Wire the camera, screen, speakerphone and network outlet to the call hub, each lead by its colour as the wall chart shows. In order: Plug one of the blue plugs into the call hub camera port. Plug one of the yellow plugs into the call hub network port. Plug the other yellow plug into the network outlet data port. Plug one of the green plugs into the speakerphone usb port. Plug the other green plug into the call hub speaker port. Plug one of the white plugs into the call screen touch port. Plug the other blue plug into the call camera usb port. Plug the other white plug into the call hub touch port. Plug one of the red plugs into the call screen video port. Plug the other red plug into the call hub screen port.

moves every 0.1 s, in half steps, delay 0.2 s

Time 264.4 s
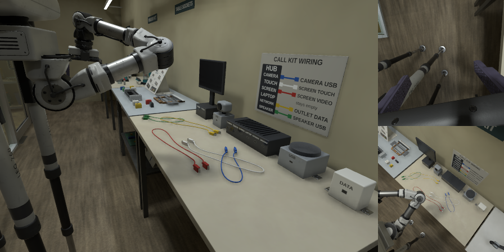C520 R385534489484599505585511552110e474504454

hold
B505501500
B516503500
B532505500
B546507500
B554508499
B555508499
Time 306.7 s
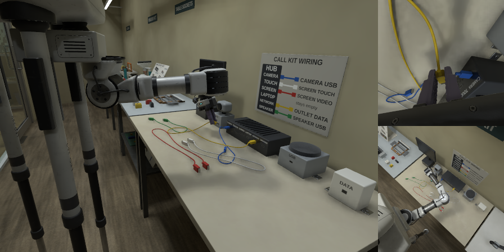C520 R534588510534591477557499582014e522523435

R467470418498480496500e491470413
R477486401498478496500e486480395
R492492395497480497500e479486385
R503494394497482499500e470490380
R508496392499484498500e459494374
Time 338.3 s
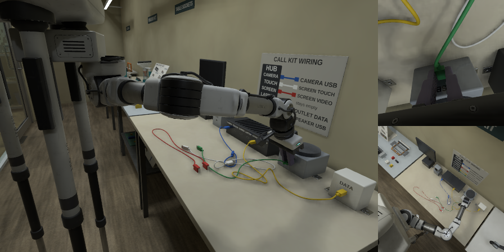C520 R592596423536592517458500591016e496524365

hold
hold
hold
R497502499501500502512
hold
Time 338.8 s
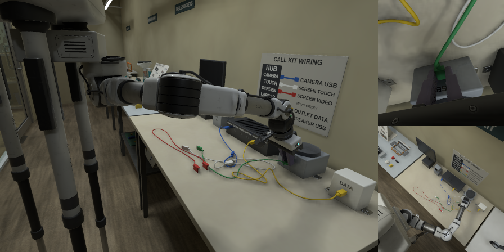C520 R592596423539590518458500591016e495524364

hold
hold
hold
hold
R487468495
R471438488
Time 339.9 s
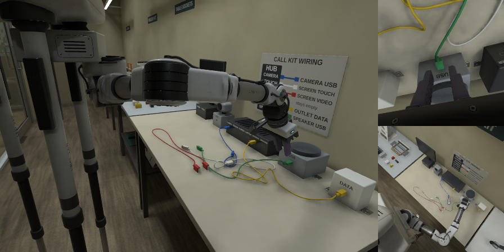C520 R584583421538591518459500591028e488515359

R408496518e449466478
R405502521
R404508524
R402516525499500503500e459506476
R406524525e468526477
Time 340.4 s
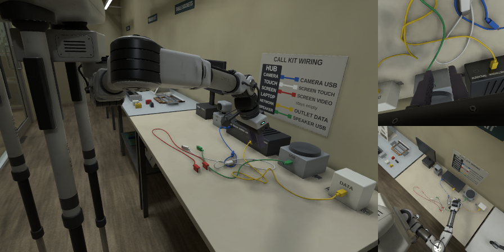C520 R560579424539591517459500591028e474507353

R426540525
R449556522
R476562515
R499556509
R506536504
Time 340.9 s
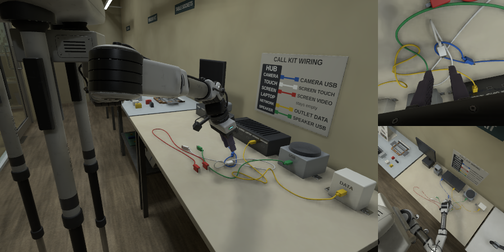C520 R539588431538591517459500591028e468512348

R503516503
R502504499
hold
hold
R500500500
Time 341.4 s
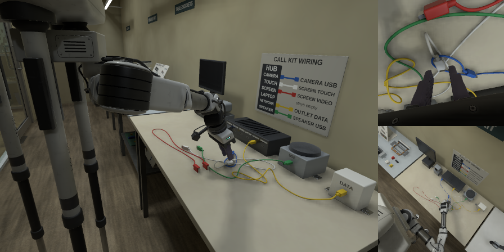C520 R539596432538591517459500591028e471517348

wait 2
R497470503497488499500e496474506
R493446509495474498497e486454504
R489452515492466497500e488458503
R486474519491464495500
R485486522493462494500
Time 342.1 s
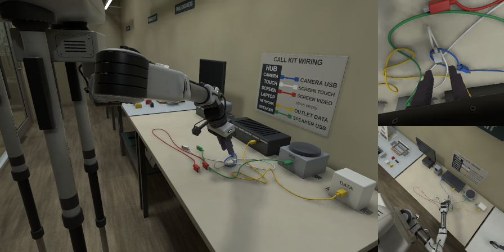C520 R538589433536591519448503585028e470512349

R483490522493462494500
R482492523494462492500
R482494523494462492500e498494501
R483496522494462492500e498492501
R483496522494462492497
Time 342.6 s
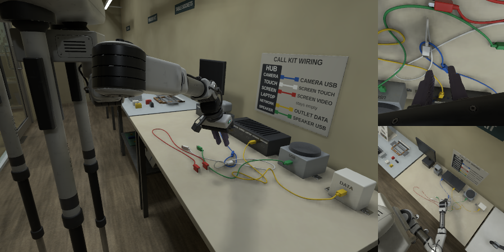C520 R534586439534590525422512562025e469509349

R483498522496462491500
R482498523497462493500
R481498521497462493500
R481498521498462490500e497504497
R483498520498462490500e496502495
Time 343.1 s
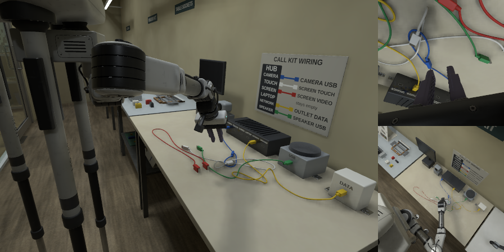C520 R529585445531589533407521530022e468509349

R483498520498462490500e498508496
R483500520501462491500e498514494
R481500521501462491497
R480502519502462490497
R481502521502462490500
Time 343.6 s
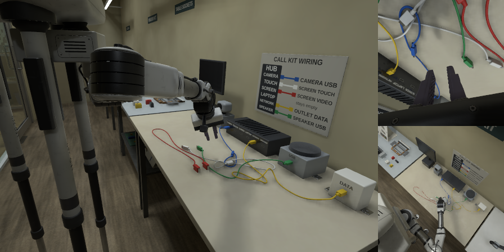C520 R524584451525587542405530496022e468511348

R482504519502462490500
R482506519502462490500e502522495
R482508519504462489500e503526497
R482512519505462491500e505534496
R482520519506462493500e507542497
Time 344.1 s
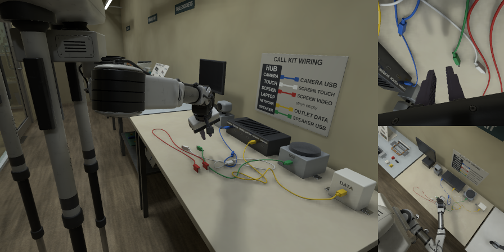C520 R519585456517584551415539464019e468518347

R482530519505464491500
R485544515504470494500
R488552512503476497500
R492540506501486497500
R496520502501494497500
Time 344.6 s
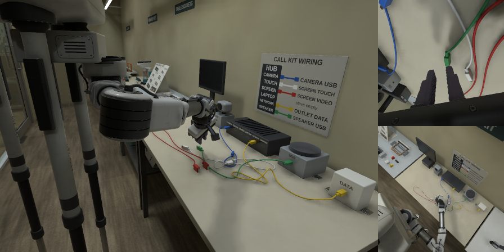C520 R514594461504581558433546442019e471529347

R498506501
hold
hold
hold
R493506505500510500500
R488514512500520500500e503488501
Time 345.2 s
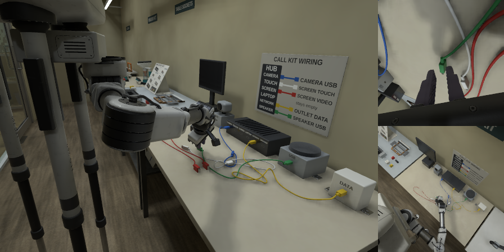C520 R514598461503581559436547439019e472534347

R488518512500520500500
R491516508500514500500
R495516504
R498514501
R500510500
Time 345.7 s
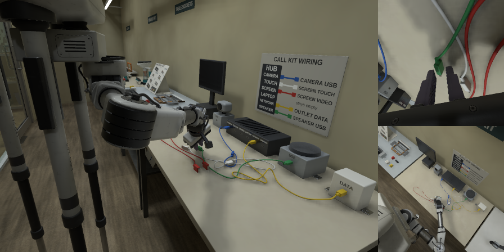C520 R511601463510581558429547447019e472533347

R503510503
R507510506
R509508507
R512510508
R509510507497500503500
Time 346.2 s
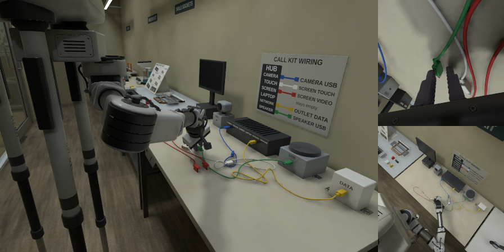C520 R512602464511580559429548448020e472534347

R506510504493500509500
R503508503489500515500
R503510503483500522500
R504510505479500527500e560470539
R504510505478500529500e564470547
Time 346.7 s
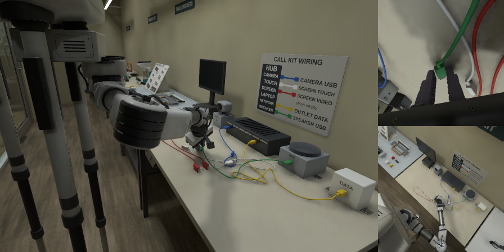C520 R514603465507583556426542447019e478533350

R504510505478500529500
R503510503478500531500
R503508503481500528481
R502506504487500516500
hold
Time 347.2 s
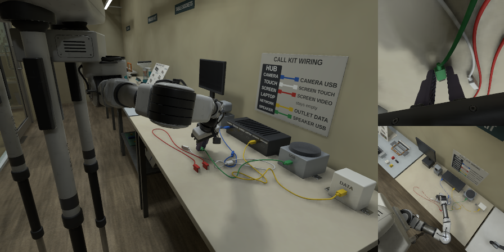C520 R514604465483591538419509442019e493528362

hold
hold
hold
R501466497501504502500e490478491
R502426495501508502500e480456485
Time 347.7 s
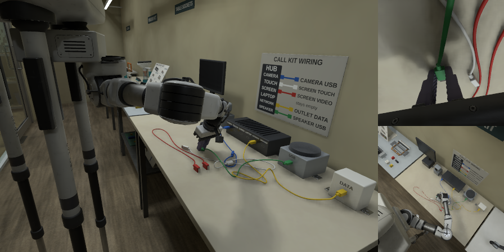C520 R515605466477592532419500441016e496527365

R503406492500508500500e475448482
R502408490500510500500e473452483
R503410488501512502500e471460482
R507410480501512502500e465460480
R513416464500516500500e453462472
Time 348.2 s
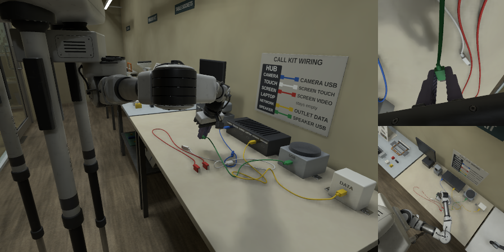C520 R515587464479592534415500447016e492517362

R518428446500522500500e441470464
R524448424500528500500e427480457
R530466409500532500500e423490457
R535484400500532500500e424498461
R540494396500532500500e429502465
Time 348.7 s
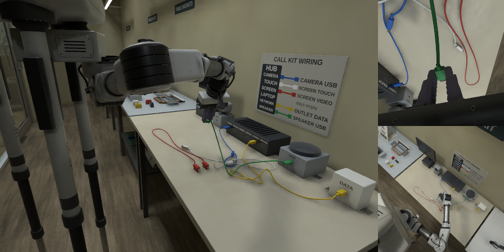C520 R519567452486592538407501464016e478509354

R545500396500532500500e439504474
R552498397500534500500e450504480
R557496399500534500500e461502486
R560494402499532498500e473498492
R565496409497534499500e488500497
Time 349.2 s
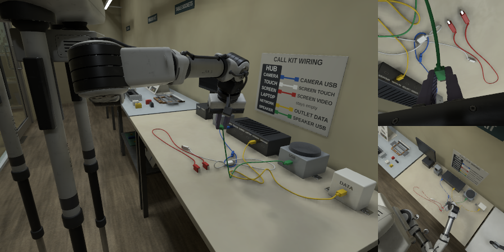C520 R530565425498591541400500494016e460509346

R571496417497536499500e503500501
R573498443499536498500e516494506
R571502472500538500500e527486512
R567508515500540500500e539480520
R562512554499540498500e551474528
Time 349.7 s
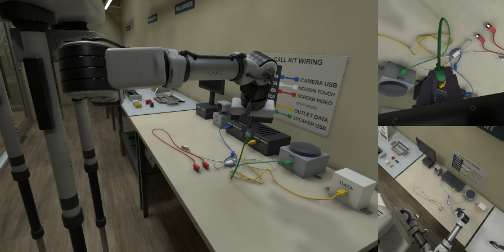C520 R548564402511591539403501525016e458509345

R553514584497538499500e558484529
R543516599497536499500e564494532
R529518609500536500500e562500534
R518520612502536499500e561500537
R503522610500536500500e558508534
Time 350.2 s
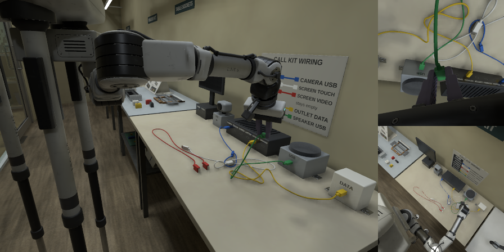C520 R564567416524592531418502558016e472505352

R496526606500536500500e560498544
R499542598500536500500e564508549
R506560585500534500500e569528549
R516578558500528500500
R526584535500520500500
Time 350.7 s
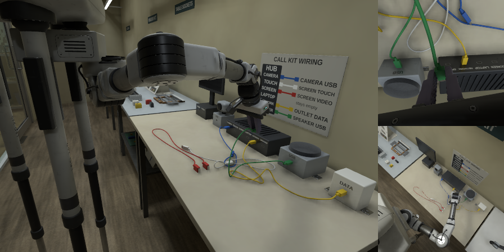C520 R566574444533592522442502581016e488506363

R525576518500514500500
R520560511500512500500
R513536505
R507516501
hold
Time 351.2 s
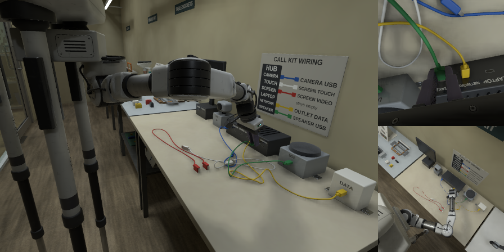C520 R571594454536592515457502590016e501517372

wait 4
R499500498
hold
hold
hold
R506500499502502499500e502496504
R514500498504502498500
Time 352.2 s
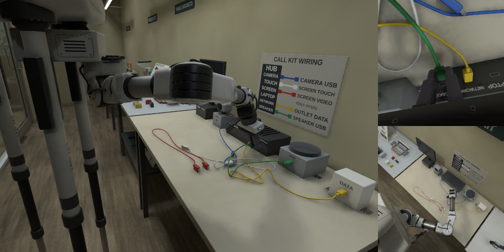C520 R572596454537592515458502591016e502518373

R515500500
R512500502
R506500504
R503502503
R505502502
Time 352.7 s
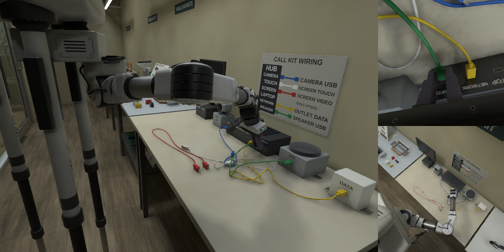C520 R575596454537591516459501591016e502518373

R505502502
R508500503
R511500504
R513500505
R516500506
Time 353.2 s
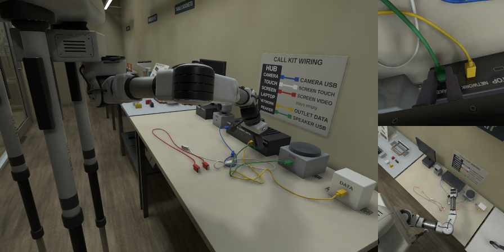C520 R576596455537591516459501591016e503519374

R518500507
R519500509
R514500507
hold
hold
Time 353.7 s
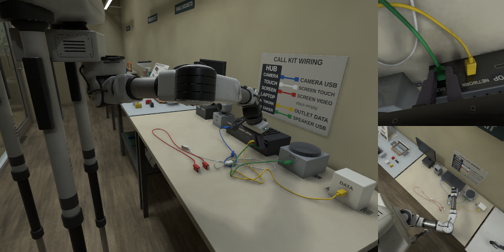C520 R577596456536592515459501591016e504520376

R505500502
R497500499
R495500498
hold
hold
R496500500500500500512
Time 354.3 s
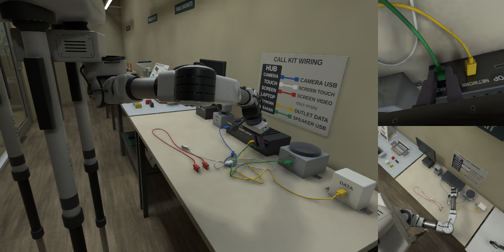C520 R577596456538591516459501591016e504520375

hold
hold
hold
hold
hold
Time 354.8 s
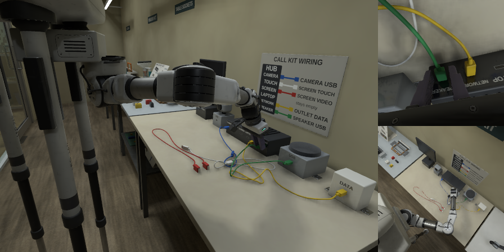C520 R577596455538591516459501591028e503520374

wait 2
R486466493498492501500e488472492
R468434487497484499500e471452478
R456430488495476498500
R450448495494468496500
R450468500494464496500
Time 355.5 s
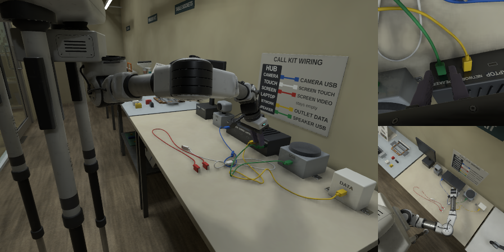C520 R574589454537591517454502589028e500515372

R449480502493464494500e473486479
R448488505493462494500e474488481
R450492506493462494497e476492480
R450496506495462493500e476500480
R451498508495462493500e479502481
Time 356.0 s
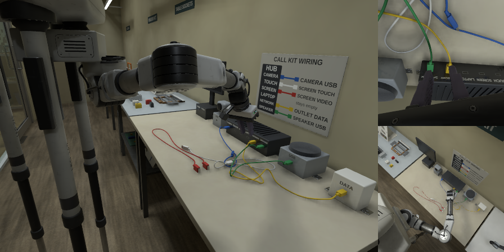C520 R560580454535591523428510569028e492509365

R450500506495462493500e479506481
R450500506497462493500e476504480
R450502506497462493500
R450502506497464493500
R451502508499464492497
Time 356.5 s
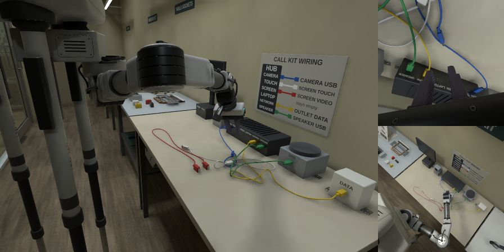C520 R546580456531590531410518539025e486509360

R453502507499462492500
R452504505499462492500e477510482
R450504506499462492500e477512482
R450506506501462491500e478518483
R452506505501462493500e477518482
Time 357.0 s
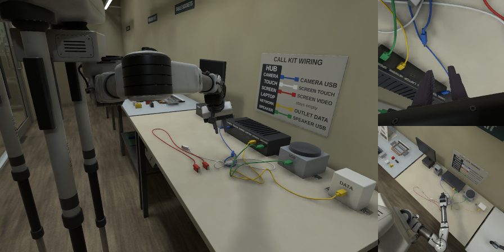C520 R533580458526588539404526506024e479512354

R452506505501462493500e477520482
R452506505503462492500e478526485
R457508506503464492500e480528485
R460508504503464492497e484530487
R461510506503462492500e487530490
